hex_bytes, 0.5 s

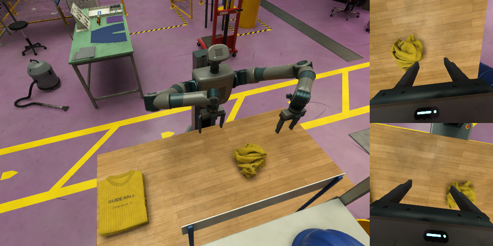R 120 956 784, 0 100 0, 96 0 28, 128. L 568 962 765, 0 100 0, 96 0 28, 84. Base. Camera 1248, -3 75 66, 100 4 0

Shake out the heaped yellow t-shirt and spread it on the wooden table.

800800800800800800000A1D5AFB59800800800746800800800
